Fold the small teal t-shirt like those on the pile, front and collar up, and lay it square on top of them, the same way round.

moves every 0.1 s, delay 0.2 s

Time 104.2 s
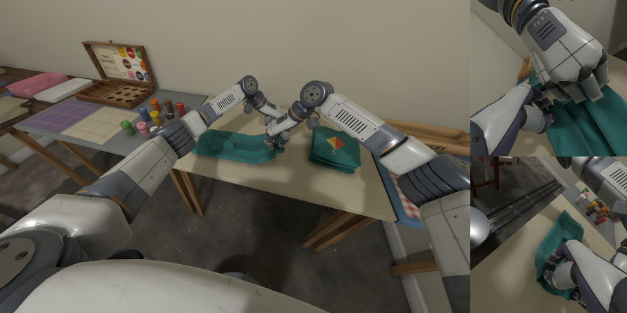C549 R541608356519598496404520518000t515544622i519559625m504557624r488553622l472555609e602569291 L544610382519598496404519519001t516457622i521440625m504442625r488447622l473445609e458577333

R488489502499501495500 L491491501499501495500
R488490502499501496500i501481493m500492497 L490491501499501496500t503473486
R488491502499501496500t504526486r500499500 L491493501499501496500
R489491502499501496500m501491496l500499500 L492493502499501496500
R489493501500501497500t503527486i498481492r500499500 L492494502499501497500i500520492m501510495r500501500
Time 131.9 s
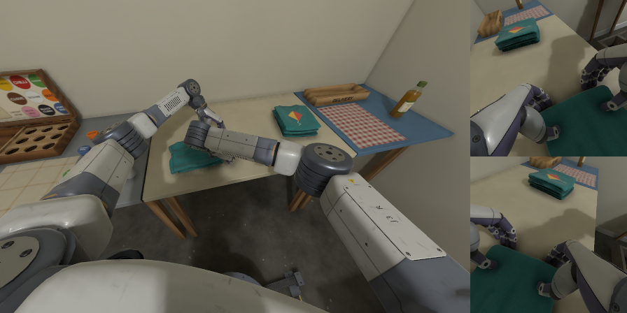C549 R485624362471590532594521528046t515516624i521577625m504578626r488578622l472580609e549573304 L477624389491592462406479473046t515484624i521422626m504422625r488421622l473420609e424577330

R500501500500500499500t500501500m500499500r500497500l500496500 L500501500500500499500i500501500r500504500l500504500
R500502500500500498500t500506499i500498500m500498499r500494500l500494500 L500502500501500498500t500495500i500503500m500502500r500507500l500506500
R500502500500500497500t500513498i500494499m500496499r500495500 L500502500501500498500t500497500m500503500r500502500l500502500
R500502500500500497500t501517497i500491499m500495499r500497500l500497500 L500501500501500497500t500493499i500504499m500503499r500504500l500504500
R500501501499500497500t501518496i500489498m500494499r500497500l500497500 L500501500501500497500t501486498i500508499m500505499r500504500l500504500
R500501501499500497500t501509498i500493499m500495499r500496500l500495500 L500501500502500497500t501486497i500508499
R500501500499500497500t499497502i500500501m500497501r500495500l500495500 Li500506499m500504500r500504500l500504500
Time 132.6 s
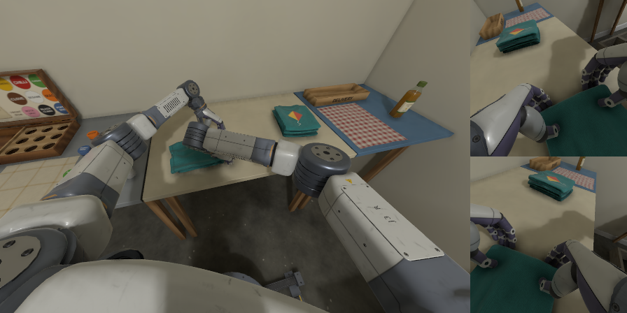C549 R485624362474591532594517528030t516528623i521572624m504574625r488572621l472574609e547573304 L477625389493593463406482473040t515480624i521425625m504425625r488427622l473424609e423578330

R500501500500500497500t499490503i500504502m500499501r500496500l500496500 L500501500501500498500i500504500m500504500r500505500l500505500
R500501500500500498500t499491502m500501501r500499500l500499500 L501501500501500498500t499501501i500502500
R500501500499500499500t499493501r500502500l501502500 Ll500503500
Rr500504500l501504500 L500500500501500500500t499502501r500502500l500502500
R500500500498499500500t500498501i500499500r500499500l500499500 L500500500501500501500t500502501m500501500r500502500l500502500
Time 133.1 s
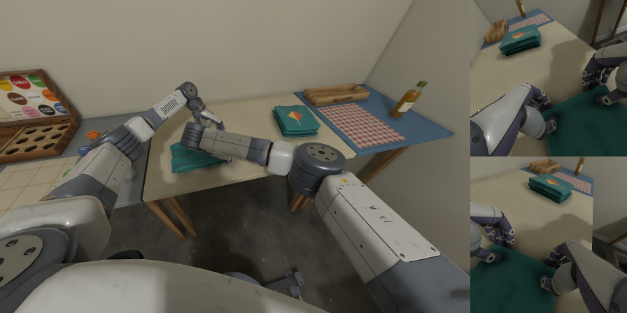C549 R485625362478593531595513528026t515528623i521569625m504569625r488567621l472569609e545572303 L477625389497594465405487472019t516467622i521434625m504432625r488434622l472432609e421579328

Rt500504500i500497500m500499500r500496500l500496500 Lt500503501i500499500r500501500l500501500
R500501501498500501500t501509499i500495499m500498500 L500500500500500502500t499504502i500497501m500499501r500499500l500499500
Rt501514496i500492498m500495499r500497500l500497500 Lt500499500i500500501m500500501r500501500l500501500
R500500500499500501500t501511497r500498500l500497500 L500500500500500502500t500493499i500504500m500501500
R500500500t500506498r500497500l500497500 L500501500t501488497i500507499m500504499r500503500l500502500
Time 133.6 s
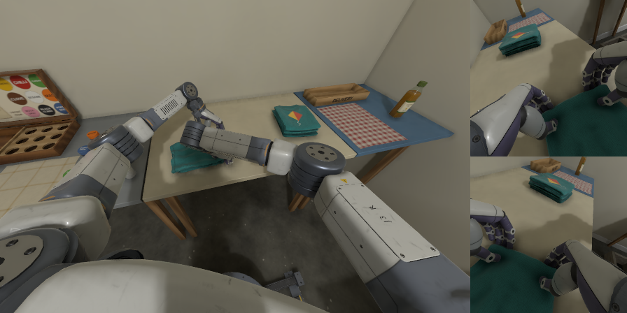C549 R485625362478593528595514528024t515529624i521566625m504569625r488565621l473567609e544572303 L477625389496594466405486472023t516471624i521433625m504432625r488436622l472434609e420579328

R501500500500500502500t500501500i500499500 L501501500499500501500t500489497i500506498m500504499l500502500
Rt500502500i500499500m500499500 L501501500499500501500t500493498i500504499r500503500l500502500
R500500500499500502500i500498500r500499500l500499500 Lt500498500l500502500
Rt500502500m500498500r500499500l500498500 L500500500500500501500t500500501i500501500
Rt499500500r500498500 Lt500501500l500501500
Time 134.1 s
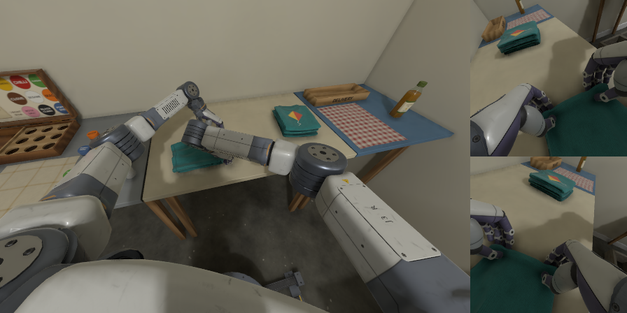C549 R485625362476593527595517528011t516537622i521562624m504565624r488562621l472564609e546573303 L477625389494594466405483472010t516462622i521438624m504435625r488438622l472437609e422579329

Rt499499500i500499500 L500500500t500501500r500502499l500502500
Rt499498501i500500501r500498500l500499500 Lt500502500i500500501
Rt499497501i500501500 Lt499502501m500500501
Ri500501500m500500501 Lt499502501i500499500
Rr500499500l500499500
Rt500498501 Li500501500m500501500l500501500
Li500501500
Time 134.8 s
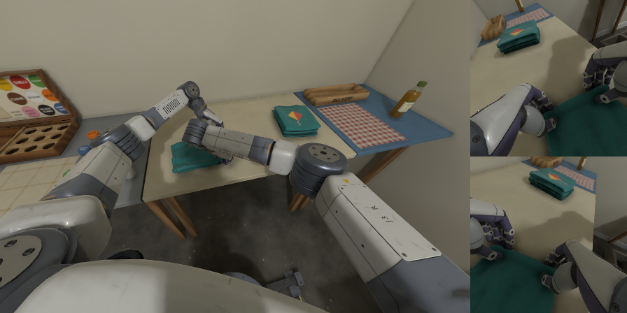C549 R485625362475593526594518527014t515534623i521562625m504564625r488559622l472561609e546573303 L477625389493594466406482472015t515467624i521438625m504436625r488441621l472440609e422578329

hold
Rr500499500 Lr500501500
hold
Rt500499500i500500501 L500500500500500501500t500501500l500499500
R501500500500500502500i500501501r500502500l500502500 L500500500500500502500i500499500r500498500l500497500
R501500501499500503500t500502500m500499500r499500500l501500500 L501500500499500503500i500500501m500501500r500495500l500495500
R501500501499500504500t500507499i500498499m500498500l500499500 L501500501499500504500t500501500
R500500500499500504500t501512497i500495498m500497499r500499500 L501500501499500504500t500498500i500501500r500502500l500503500
R501500500499500504500t501513496i500494498m500496499r501499500 L500500500499500503500t501490498i500505498m500503499r500505500
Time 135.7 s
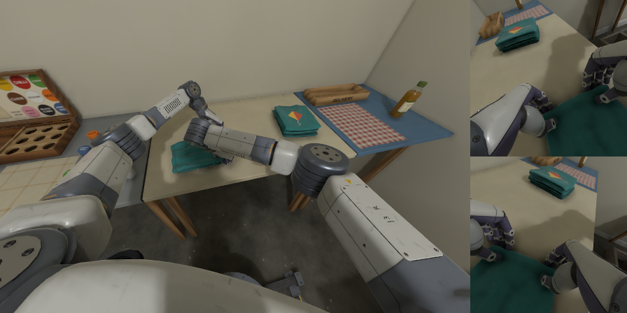C549 R485625362472593526594520527015t516533624i521563626m504563625r487559622l473561609e547573303 L477625389490593465406479472015t515468624i521437626m504437625r488439621l472437609e422578329

R501501500499500503500t501513495i499493498m500496498r501498500l500499500 L500500500499500503500t501484495i500508497m500505498
R501501500499500503500 L501500500499500504500t501482494i499509497m500505498l501502500
R501501500499500504500t501516493i499490497m500495498 L502500500499500504500t502482492i499510496m500505498r500501500
R501500500499500504500t501517493 L501500500499500503500r500501500l500501500
R500500500499500504500t502523489i500486495m500493498 L500500501499500503500t503479490i500513495m500506498l500501500
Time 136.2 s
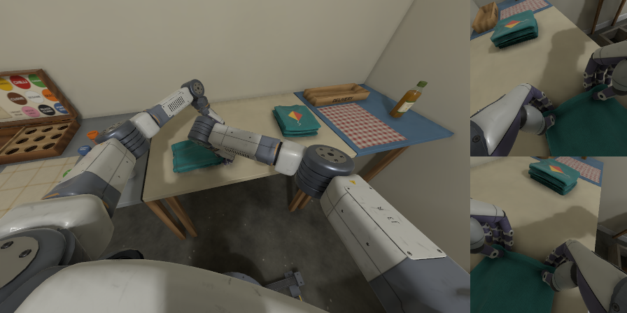C549 R486625362467591524593527527004t516541622i520560624m504560624r488557622l472559609e550574303 L478625389484592463408473473003t516459622i521441624m504440624r488443621l472441609e425577331

R500500500499500503500t503524488i500485494l500499500 L500500501499500504500t503478490
R501501500499500503500t503525487i499484494m501492497r500498500l500498500 L501500501499500504500t503476488i499515494m500507497r500501500l500501500
R501500500499500504500i499484494 L502500500499500504500t503475487m500508497r500502500l500501500
R501500500499500504500e506499501 L501500500499500503500i499516494l500501500
R501500501499500504500t502525487i500483494m500492497 L500500500499500503500l500501500
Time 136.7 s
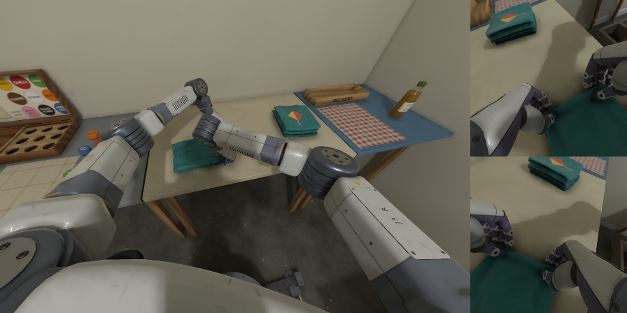C549 R486625362461589523591533526002t517542622i521560625m504559624r488557622l472558609e553575303 L478625389478590462410467473001t516458622i521441624m504441624r488444621l472442609e428575332

L500500500499500503500t503475487i499517494l500501500
R500500500499500501500t502526487r500499500l500499500 Lm501508497r500501500l500501500
Ri498483493m501491497r500498500 Lt503474487l500501500
Rl500499500 Li499518493m501508497r500501500l500501500
Rt502527486r500498499l500499500 Ll500501500
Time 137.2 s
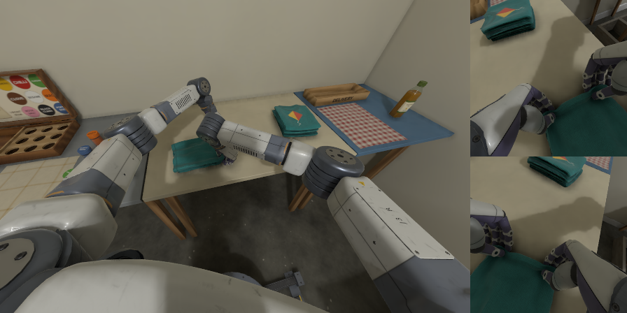C549 R486625362457588521589537526002t517542622i522559625m504559625r488556622l472557609e555575303 L478625389474588460411462474001t516457622i520441625m504442624r488446621l472444609e431574333

Ri498482493m500491496 Lr500501500
Lm500509496l500501500
Lt503474486
hold
Li500519492
R500497500500500501500 L500498500499500500500
R501494500 L501494500
R501492500500500502500 L501492500499500501500
R501492500e505490502 L501491500
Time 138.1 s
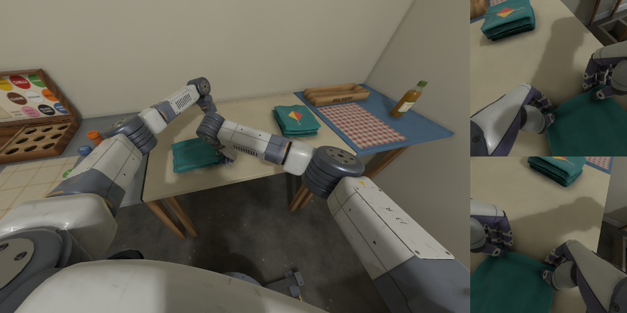C549 R486624362457587521589538526002t517542622i522560625m504558625r488555622l472556609e555575303 L478624389475588460411462474000t516457622i519441625m504443625r488447621l472446609e431574333

R501491500e505488502 L501491500500500502500
R501489500500500501500e504486503 L501489500
R501489499 L501489500
R502488500 L501488500499500501500
R502488500500500501500e502491502 L502487500
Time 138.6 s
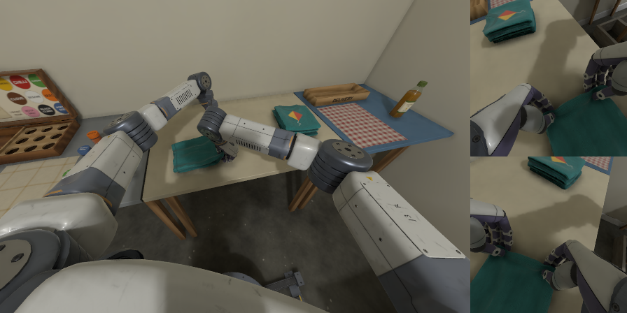C549 R486619362455587521588540526002t517542622i522559625m504558625r488555622l472556609e557571304 L478619389473587459412460474000t516457622i519441625m504443625r488447621l472446609e432572333

R501487500e503487502 L502486500
R501486500e503485502 L502486500
R501485500e502484502 L501485499
R502484500 L501484500
R502483499500499499500 L501484500500499499500
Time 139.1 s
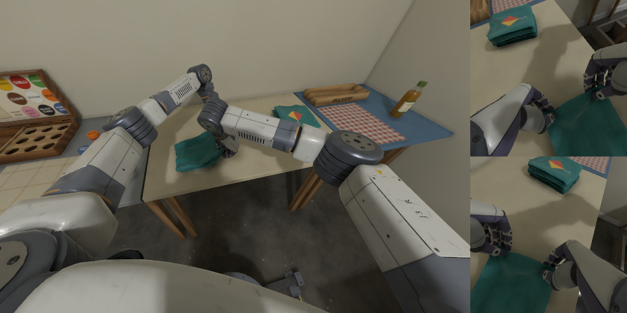C549 R487613362454586522588541526002t517542622i521559625m504558625r488555622l472556609e559565305 L479613389472587459412459474000t516457622i519441625m504443625r488447621l472446609e433569334

R503483499500499498500 L502483499
R503483500500499498500e500484501 L501483499501498498500
R503482500500498498500e502477501 L501482499501498497500
R503481500501498497500e501478500 L500482499501498497500
R504481499501498496500e501483500 L501481498501498497500e491491499
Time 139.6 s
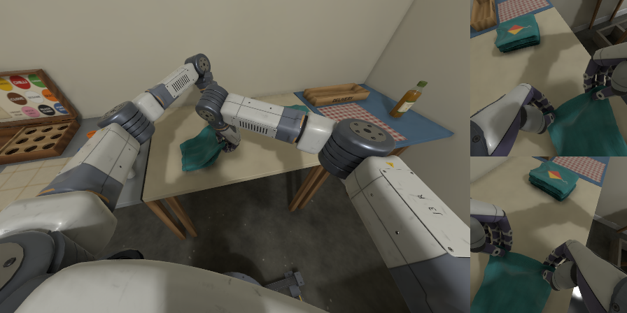C549 R488605362456587521588538527002t517542622i521559625m504558625r488555622l472556609e559559306 L480605388475588459412462472000t516457622i519441625m504443625r488447621l472446609e432566334

R504481499501498496500 L502481498501498497500e491491498
R504480500501497497500 L501480499501497496500e492494498
R504481499501497497500e501482499 L501480499501497496500
R504480499502497496500e502474497 L501481499501497496500
R504480500502497496500e501477497 L502481498502497496500
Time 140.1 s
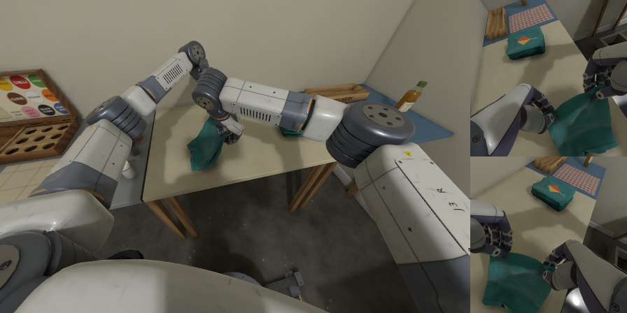C549 R490595361460589521589533532002t517542622i521560625m504558625r488555622l472556609e560550306 L480595388482590460411468468000t516457622i519441625m504443625r488447621l472446609e428562334

R505479500502496495500e501482497 L501480498502496495500
R506480500502496495500e503486497 L502479498502496495500
R507480500502495495500 L502479499502495495500
R507480500502495495500 L502479498502495495500
R507481500502495494500 L502481498503495495500
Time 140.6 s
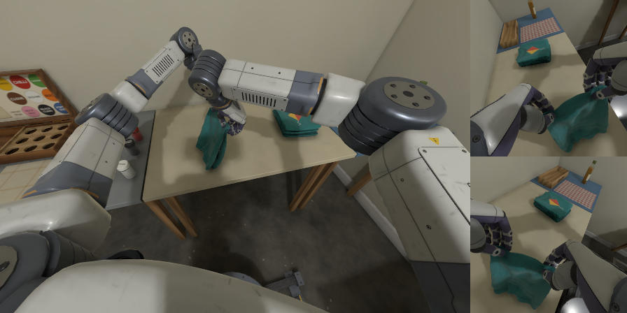C549 R493585361466591522589524539002t517542622i521560625m504558625r488555622l472556609e560540304 L482585387492592462411476462000t516457622i519441625m504442625r488447621l472446609e424560333

R506481500503495494500 L502482498503495494500
R507482501503495495500 L501482498503495494500
R507483501503495495500 L502483498502495495500
R508484501503495495500 L503484498503494495500
R508485501503494495500 L504486498503494495500
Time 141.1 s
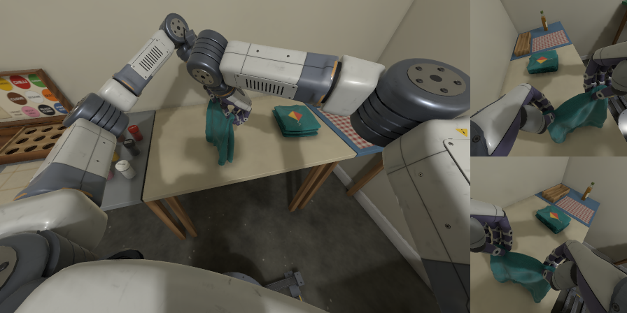C549 R497575361473593523587514547001t517543622i521560626m504559625r488555622l472556609e562533303 L483575386504594466413486453000t516457622i519441625m504442625r488447621l472446609e419559331

R509487501503494495500r500499500 L503487497503495495500
R509488501503495495500 L503487498503495495500
R509488501503495496500e508488495 L504488498503495495500
R509488501503495496500 L505489499503495496500
R509489501503495496500m500490496 L505489498503495496500
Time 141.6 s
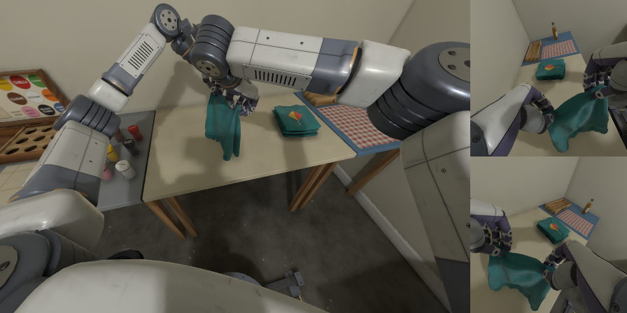C549 R501568362479594526583503556001t518543622i521560626m504559625r488554622l472556609e565529301 L485568385515595472417497444000t516457622i519441625m504442625r488447621l472446609e414559329

R509490501503495496500 L505490498503495496500
R509491502503495496500r500499500l500499500 L504492498503495496500e492497497
R508492502503495496500 L504492499503495496500
R508493502503496497500 L504492499503495496500
R508493501503496497500 L505493499502496497500
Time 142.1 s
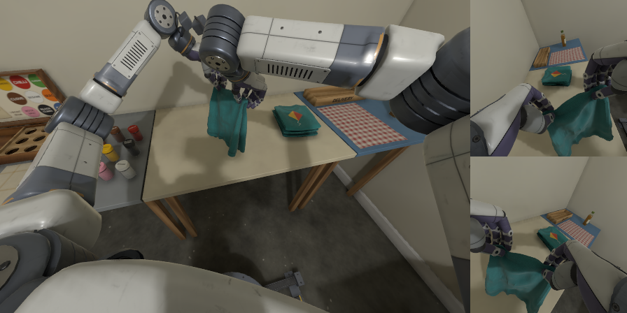C549 R506563363483594529577495563001t518543622i521560626m503558625r487554622l472555609e570524299 L488563385524595479422505437000t516457622i519441625m504442625r488447621l472446609e411559328

R508494501502496497500 L504494499502496497500
R507495501502496498500 L504495499502496498500
R506496502502497498500 L503496499502497498500
R505496501502498498500 L503496499502497498500
R503497501
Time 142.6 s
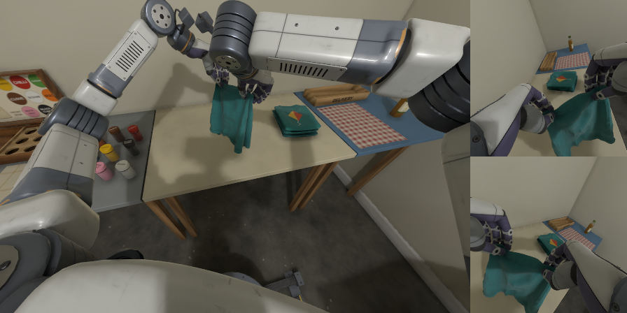C549 R510560364485594532572488568001t518543622i521560626m503558625r487554622l472555609e574522297 L490560384530594484428512432000t516457622i519441625m504442625r488447621l472446609e408559326

hold
Ri499481492
hold
hold
hold
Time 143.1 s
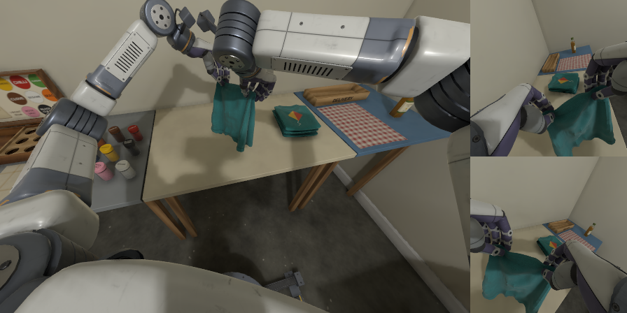C549 R511559364486593533571486569001t518543622i522560626m503558625r487554622l472555609e576522296 L491559384532594486429514431000t516456622i519441625m504442625r488447621l472446609e407559326

hold
R500500500500499500500
hold
hold
hold
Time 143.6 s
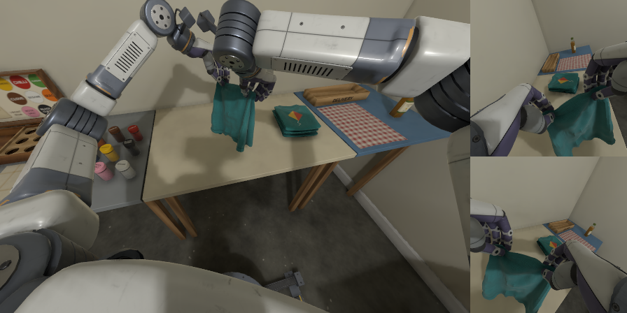C549 R511559364486593533571486569001t519543622i523560626m503558625r487554622l472555609e576522296 L491559384532594486429514431000t516456622i519441625m504442625r488447621l472446609e407559326

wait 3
B503495503
B508486510
B514475519
B520464526
B524454532
B526448537
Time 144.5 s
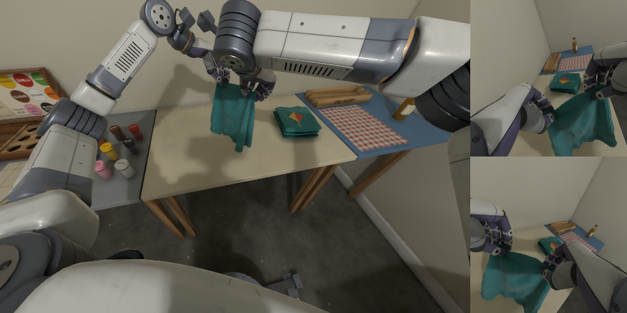C548 R511559364486593533571486569001t519543622i523560626m503558625r487554622l472555609e577522297 L491559384532594486429514431000t516456622i519441625m504442625r488447621l472446609e408559326

B527444540
B526442540
B523442540
B519447537
B516453532
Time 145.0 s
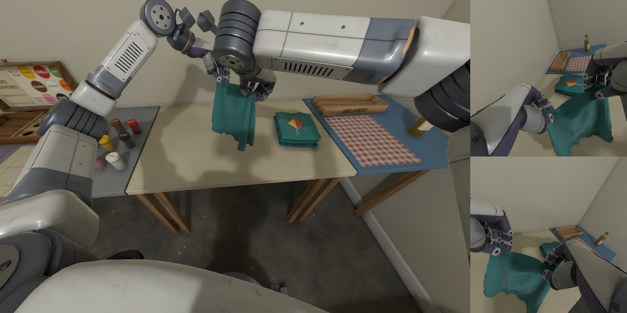C549 R511559364486593533571486569001t519543622i523560626m503558625r487554622l472555609e576522296 L491559384532594486429514431000t515456622i519441625m504442625r488447621l472446609e407559326

B512463525
B508474518
B503486510
hold
hold
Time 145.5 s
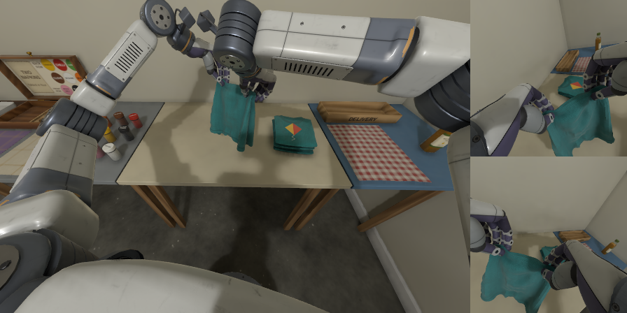C549 R511559364486593533571487569001t519543622i523560626m503558625r487554622l472555609e575522296 L491559384531594486429514431000t515456622i519441625m504442625r488447621l472446609e406559326

hold
hold
hold
hold
hold
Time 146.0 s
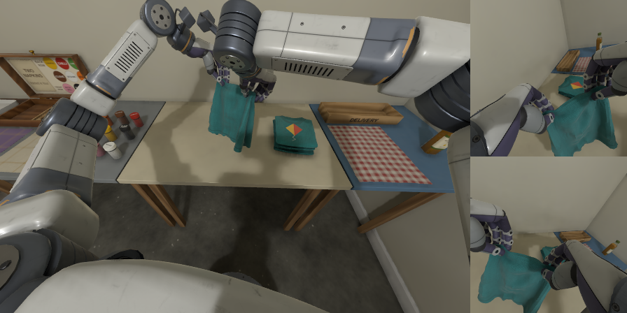C549 R511559364486593533571486569001t519543622i523560626m503558625r487554622l472555609e576522296 L491559384532594486429514431000t515456622i519441625m504442625r488447621l472446609e408559326

hold
hold
hold
hold
hold
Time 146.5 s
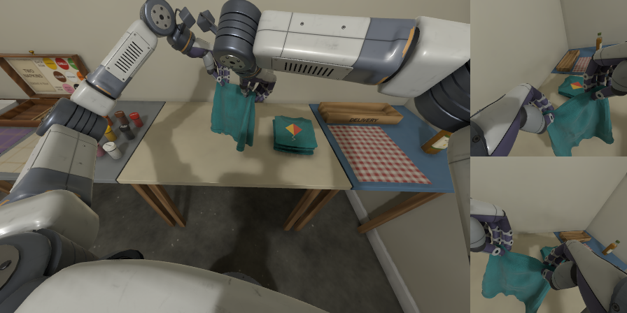C549 R511559364486593533571486569001t519543622i523560626m503558625r487554622l472555609e576522296 L491559384532594486429514431000t515456622i519441625m504442625r488447621l472446609e407559326

hold
hold
hold
hold
hold
